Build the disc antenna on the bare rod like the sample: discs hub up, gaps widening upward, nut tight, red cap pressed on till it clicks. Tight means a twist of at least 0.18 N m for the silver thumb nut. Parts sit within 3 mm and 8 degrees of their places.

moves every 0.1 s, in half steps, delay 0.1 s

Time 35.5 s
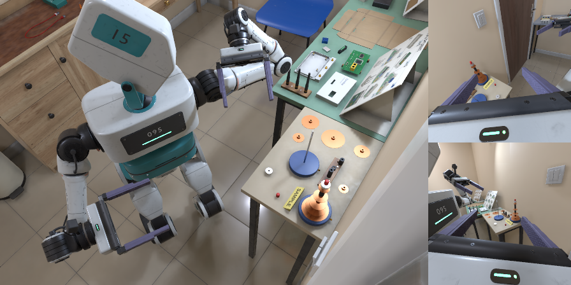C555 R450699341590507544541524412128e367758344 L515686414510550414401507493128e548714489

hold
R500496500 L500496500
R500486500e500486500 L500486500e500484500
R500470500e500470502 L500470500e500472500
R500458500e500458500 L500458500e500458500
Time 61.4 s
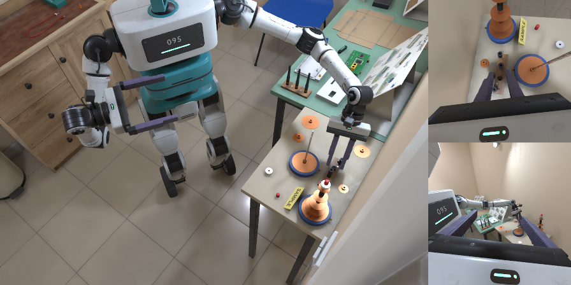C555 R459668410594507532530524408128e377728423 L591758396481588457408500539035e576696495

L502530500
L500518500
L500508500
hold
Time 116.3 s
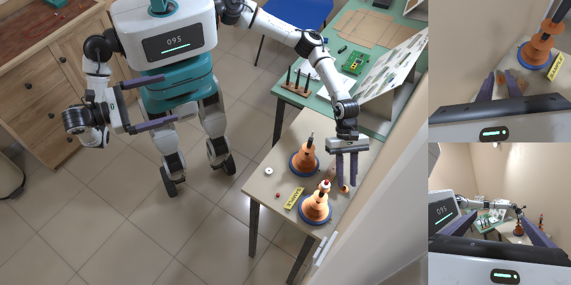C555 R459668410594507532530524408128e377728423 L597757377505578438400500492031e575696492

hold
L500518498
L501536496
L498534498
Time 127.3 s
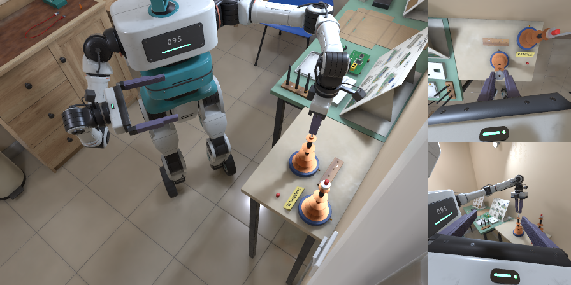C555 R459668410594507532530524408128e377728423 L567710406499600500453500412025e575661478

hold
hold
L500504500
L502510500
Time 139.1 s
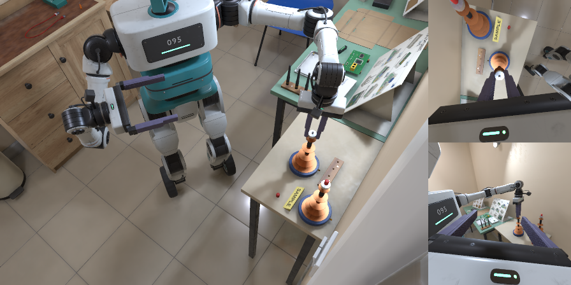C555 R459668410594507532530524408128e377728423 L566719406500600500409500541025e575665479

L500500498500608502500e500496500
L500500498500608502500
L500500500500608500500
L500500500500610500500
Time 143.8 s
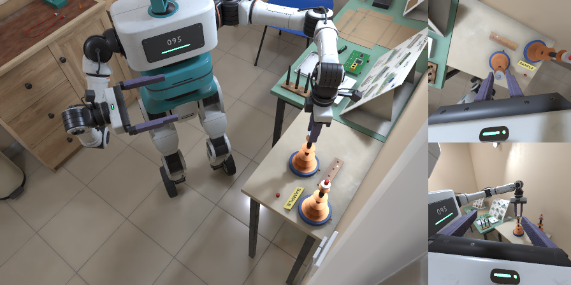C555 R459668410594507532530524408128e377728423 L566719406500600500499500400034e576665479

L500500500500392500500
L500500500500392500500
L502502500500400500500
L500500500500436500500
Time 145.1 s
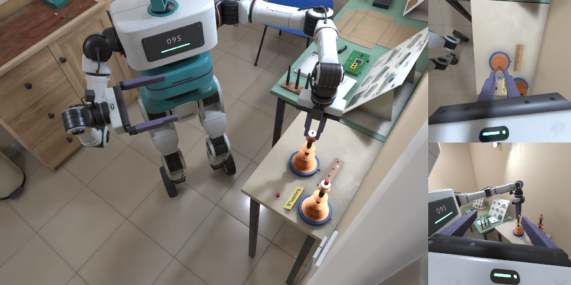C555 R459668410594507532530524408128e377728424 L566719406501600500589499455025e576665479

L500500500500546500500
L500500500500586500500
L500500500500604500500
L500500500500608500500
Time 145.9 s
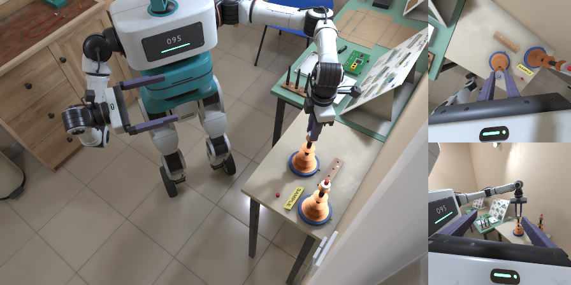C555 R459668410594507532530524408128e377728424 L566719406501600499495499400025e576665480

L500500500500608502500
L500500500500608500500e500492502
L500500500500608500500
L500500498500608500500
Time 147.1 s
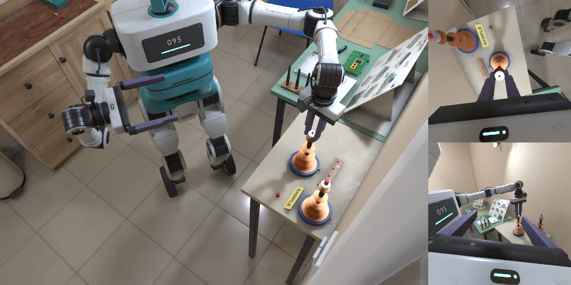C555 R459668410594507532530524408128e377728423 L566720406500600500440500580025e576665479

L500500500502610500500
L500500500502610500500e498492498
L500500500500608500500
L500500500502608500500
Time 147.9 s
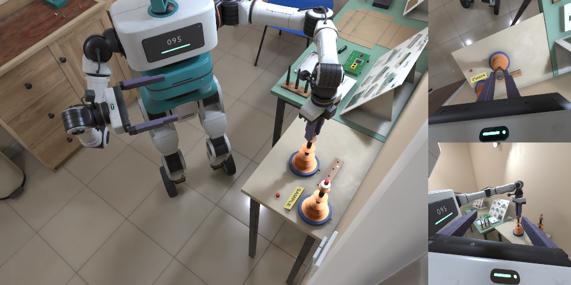C555 R459668410594507532530524408128e377728423 L566720406501600500584499554025e575665479

L500500500500564500500
hold
hold
hold
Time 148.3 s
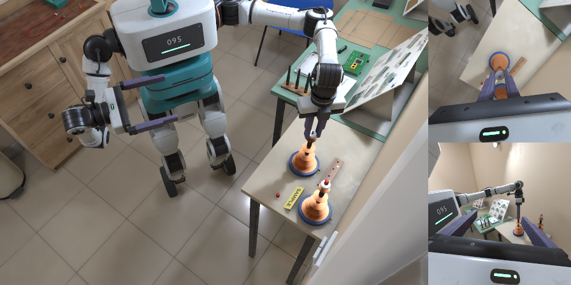C555 R459668410594507532530524408128e377728423 L566720406501600500600499509025e576665479

L500500500500500500510
L500500500500500500509
hold
hold
L500500500500476500500
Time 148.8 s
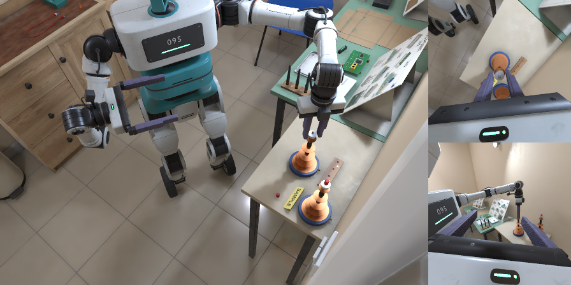C555 R459668410594507532530524408128e377728423 L566720406501600500600499509034e575665479

L500500500500432500500
L500500500500402500500
L500500500500394500500
L500500500500392500500e500496500
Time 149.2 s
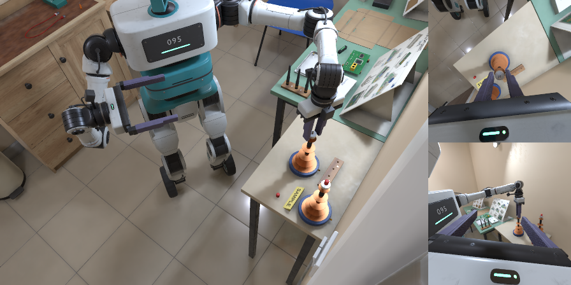C555 R459668410594507532530524408128e377728423 L566720406501600500587499550034e575665479

L500500500500392500500
L500500500500392500500
L500500500500392500500
L500500500500392500500
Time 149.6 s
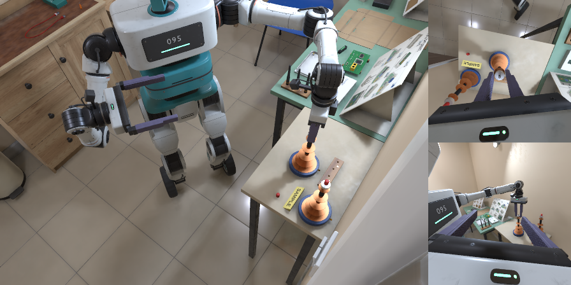C555 R459669410594507532530524408128e377728424 L566720406500600501523499597034e575665479

L500500500500392500500
L500500500500392500500e500496500
L500500500500392500500
L500498500500392500500
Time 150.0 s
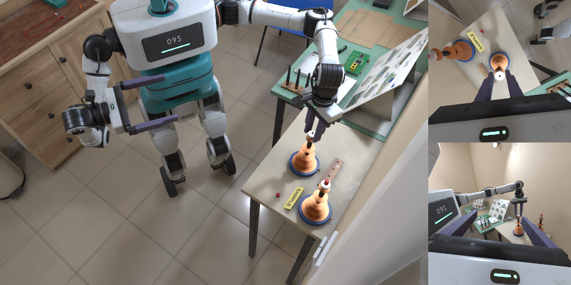C555 R459668410594507532530524408128e377728423 L566720406500600501445499584034e575665479

L498500500500392500500
L500500500500392498500
L500500500500392498500
L500500500500392500500
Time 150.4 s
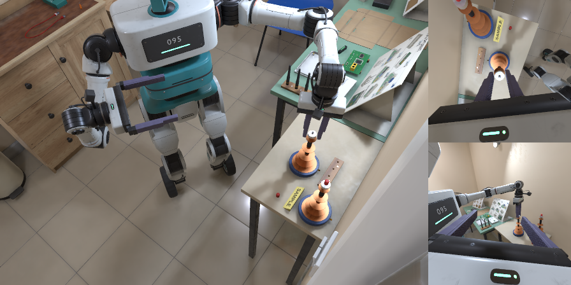C555 R459668410594507532530524408128e377728423 L566719406500600500400500507034e575665479

L500500500500392500500e500494500
L500500500500392500500
L500500500500392498500
L500500500500392498500
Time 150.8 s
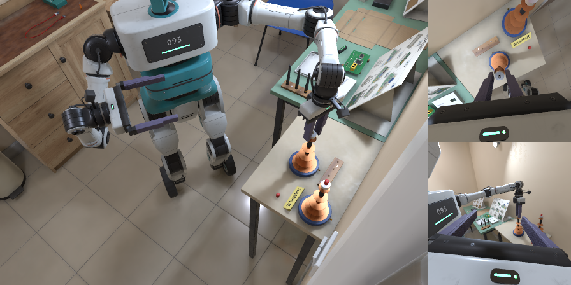C555 R459668410594507532530524408128e377728423 L566720406500600500426500432034e576665479

L500500500500392500500
L500500500500392500500
L500500500500390500500
L500500500500392498500
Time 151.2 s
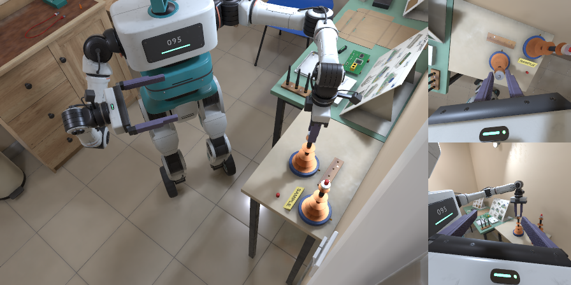C555 R459668410594507532530524408128e377728423 L566720406500600500489500401034e576665480

L500500500500392498500
L500500500500392500500e500494500
L500500500500392500500
L500500500500416500500
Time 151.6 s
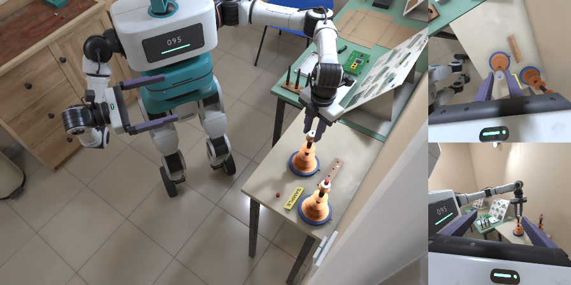C555 R459668410594507532530524408128e377728423 L566720406501600500572499431034e576664479

L500500500500460500500
L500500500500490500500
hold
L500500500500500500466
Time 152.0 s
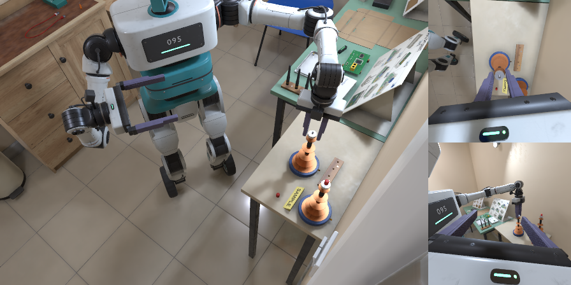C555 R459668410594507532530524408128e377728423 L566720406501600500589499454034e576665479

hold
hold
hold
L500500500500526500500
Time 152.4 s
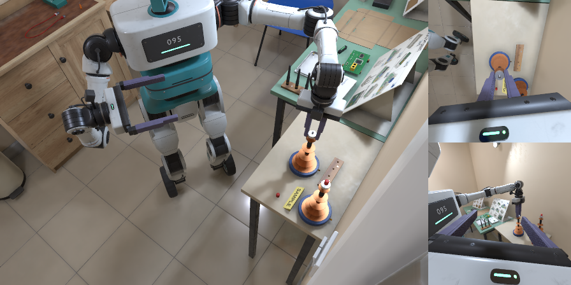C555 R459668410594507532530524408128e377728423 L566720406501600500589499454025e576665479

L500500500500568500500
L500500500500598500500
L500500500500608500500
L500500500500608500500
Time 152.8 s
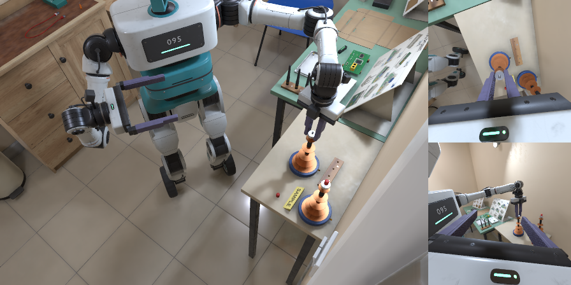C555 R459668410594507532530524408128e377728423 L566720406501600500553499415025e576665480

L500500500500608500500
L500500500500608502500
L500500500500608502500
L500500500500608500500
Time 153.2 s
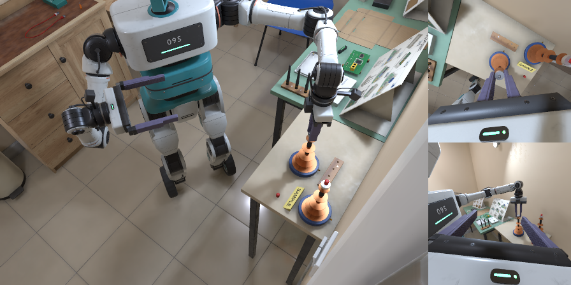C555 R459668410594507532530524408128e377728423 L566720406500600499484499401025e576665480

L500500500500608500500e500492502
L500500500500608500500
L500500500500608500500
L500500500500610500500
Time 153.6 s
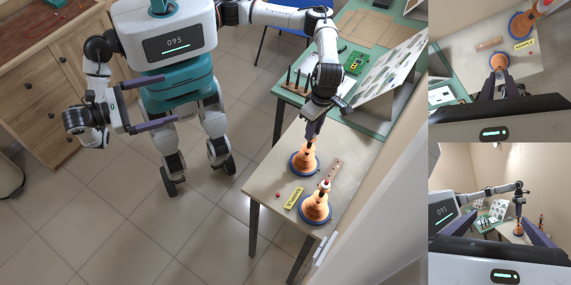C555 R459668410594507532530524408128e377728423 L566720406500600500412500452025e576665480

L500500500500610502500
L500500500500608502500
L500500500500608502500
L500500500500608502500
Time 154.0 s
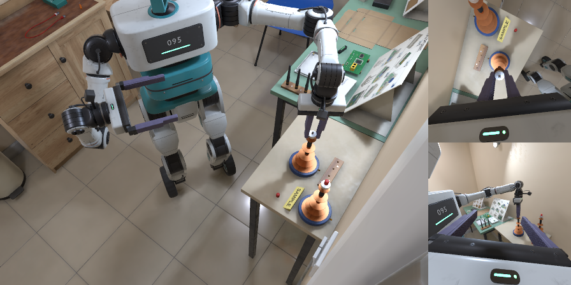C555 R459668410594507532530524408128e377728423 L566720406500600500403500522025e576665480

L500500500500608500500
L500500500502608500500
L500500500502608500500
L500500500502608500500e498492498
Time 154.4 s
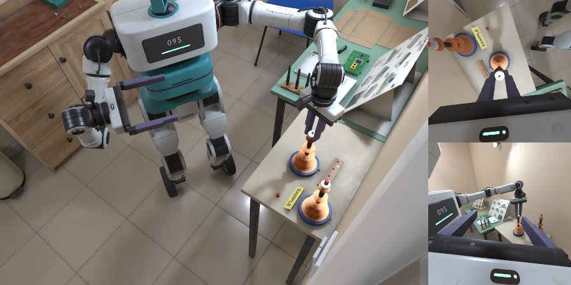C555 R459668410594507532530524408128e377728423 L566720406500600500449500586025e575666479

L500500500502608502500
L500500500502608502500
L500500500500608500500
L500500500500610500500
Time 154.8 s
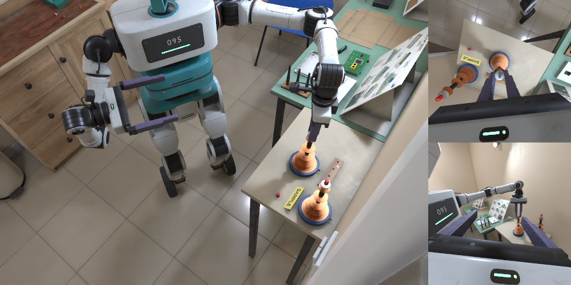C555 R459668410594507532530524408128e377728423 L566720406500600500528500596025e575665479

L500500500500610500500
L500500500500608500500
L500500500500608500500
L500500500500584500500
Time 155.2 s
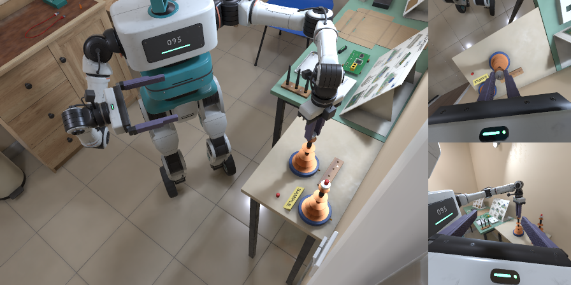C555 R459668410594507532530524408128e377728423 L566720406500600500589499545025e575665479

L500500500500540500500
hold
hold
L500500500500500500510
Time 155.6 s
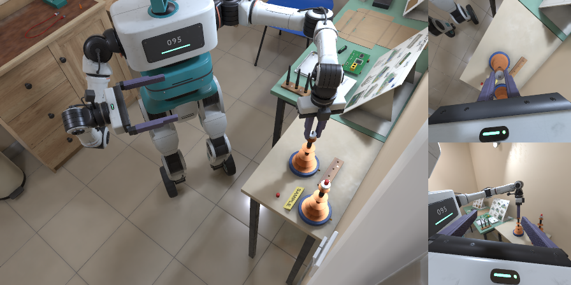C555 R459668410594507532530524408128e377728423 L566720406501600500600499508025e575665479

L500500500500500500509
hold
hold
L500500500500492500500
L500500500500454500500
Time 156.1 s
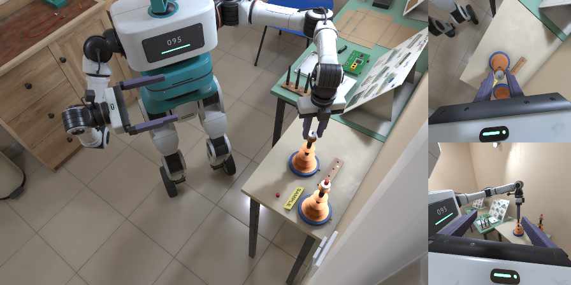C555 R459668410594507532530524408128e377728423 L566720406501600500600499508034e575666479

L500500500500414500500
L500500500500396500500e500494500
L500500500500392500500
L500500500500392500500
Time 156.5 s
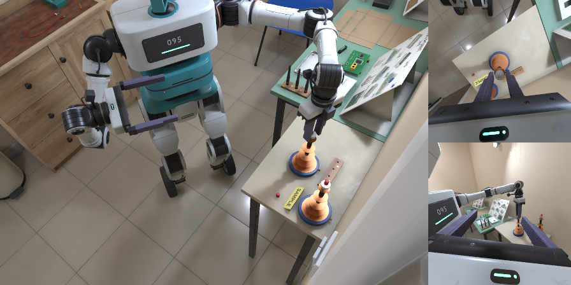C555 R459668410594507532530524408128e377728423 L566720406501600500581499558034e575665479

L500502500500392500500
L500500500500392500500
L500500500500392500500
L500500500500392500500
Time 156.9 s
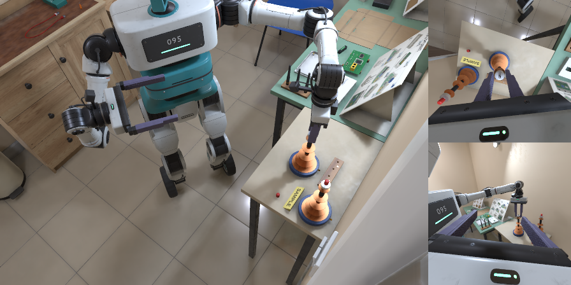C555 R459668410594507532530524408128e377728423 L566720406500600501513499599034e575665479

L500500500500392500500
L500500500500392498500
L500500500500392498500e500496500
L498500500500392500500
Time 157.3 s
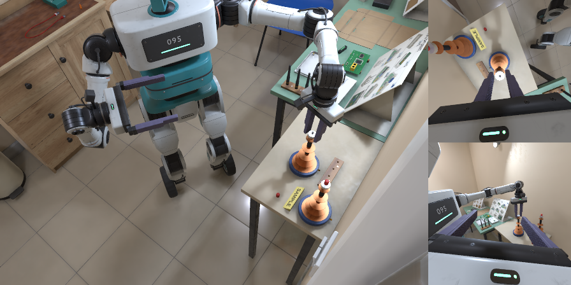C555 R459668410594507532530524408128e377728423 L567720406500600500437500578034e575666479

L500498500500392500500
L500500500500392500500
L500500500500392500500
L500500500500390498500e501492506
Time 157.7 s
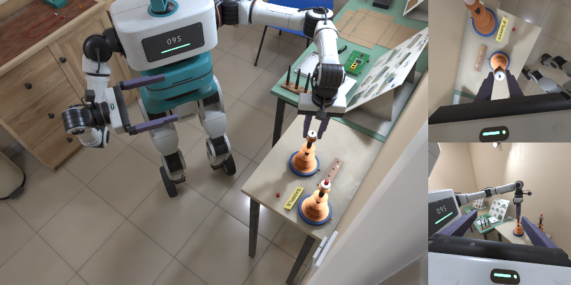C555 R459668410594507532530524408128e377728423 L566720406499600500400499497034e575666479

L500500500500390498500
L500500500500392500500
L500500500500392500500
L500500500500392498500
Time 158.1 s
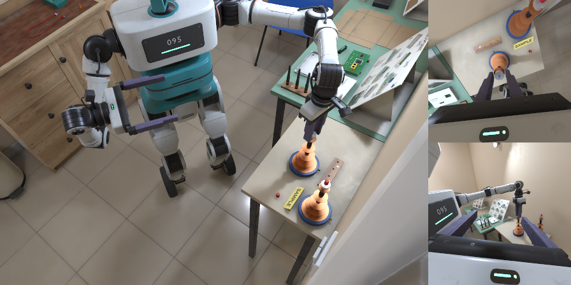C555 R459668410594507532530524408128e377728423 L566720406499600500434500425034e576665480

L500500500500392498500
L500500500500392500500
L500500500500392500500
L500500500500392500500
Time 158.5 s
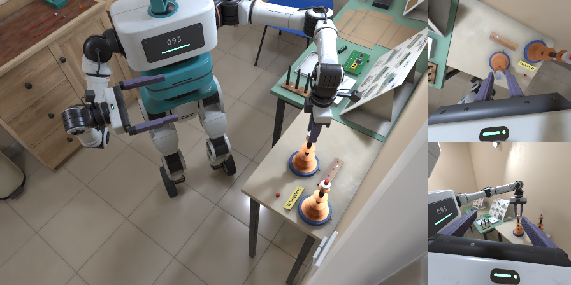C555 R459668410594507532530524408128e377728423 L566720406500600500500500400034e576665480

L500500500500392500500
L500500500500392500500
L500500500500398498500
L500500500500436500500
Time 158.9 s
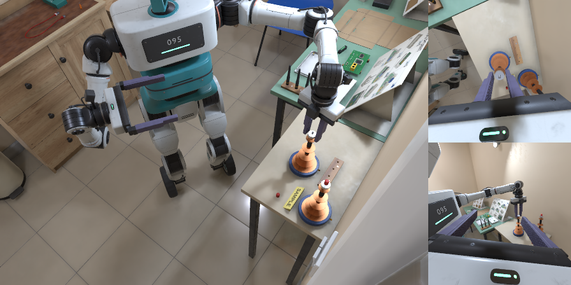C555 R459668410594507532530524408128e377728423 L566720406500600500573500431034e576665480

L500500500500478500500
hold
L500500500500502500466
hold
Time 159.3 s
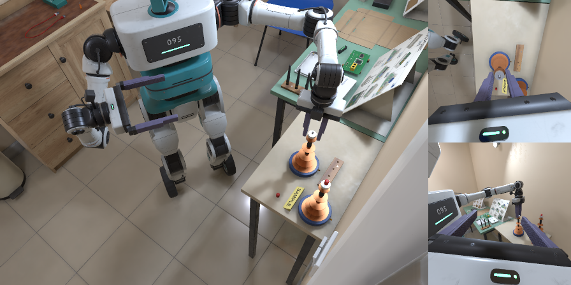C555 R459668410594507532530524408128e377728423 L566720406501600500589499455034e576665479

hold
hold
hold
hold
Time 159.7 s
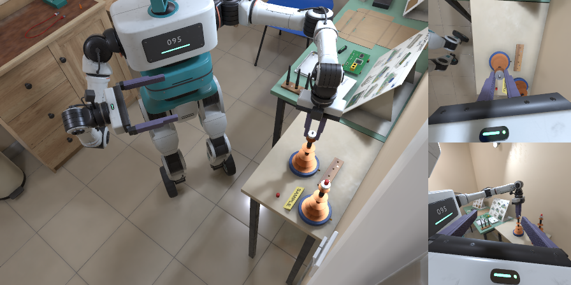C555 R459668410594507532530524408128e377728423 L566720406500600500589499454025e576665479

L500500500500502500500
L500502500500514500500
L500504500500534500500
L500506500500564500500e500492500
L500506500500588500500
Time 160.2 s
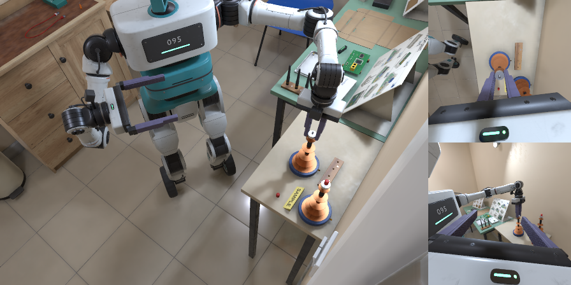C555 R459668410594507532530524408128e377728423 L566720406500600500583499444025e576666479

L500506500500600500500
L500506500500602500500
L500506500500602500500
L500506500500604500500
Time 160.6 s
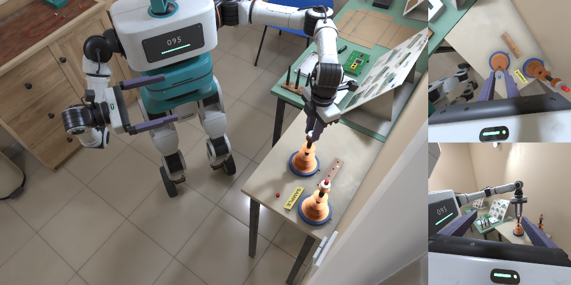C555 R459668410594507532530524408128e377728423 L566720406500600499526499404025e576665480

L500506500500604500500
L500506500500602500500
L500506500500602500500
L500506500502602500500
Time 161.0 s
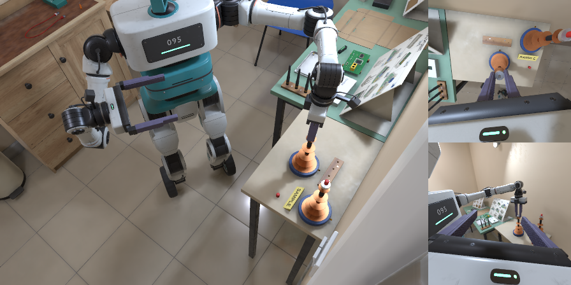C555 R459668410594507532530524408128e377728423 L566720406500600499452500412025e576665480

L500506500502602500500
L500506498500604502500
L500506498500604502500
L500506500500602502500
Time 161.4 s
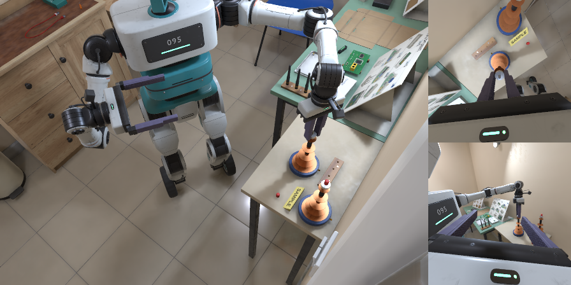C555 R459668410594507532530524408128e377728423 L566720406500600500404500471025e576666479

L500506500500602502500e500498498
L500506500500604500500
L500506500500604500500
L500506500502602502500
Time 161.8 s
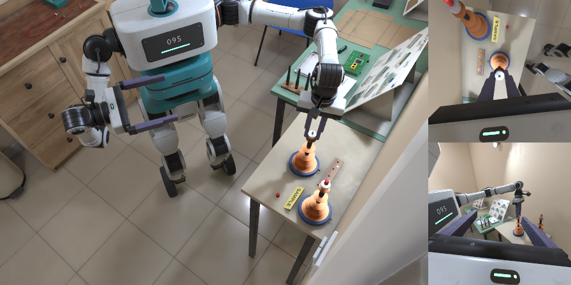C555 R459668410594507532530524408128e377728423 L566720406500600500411500545025e576665480

L500506500502602500500
L500506500502602500500
L498506500502604500500
L500506500502604500500
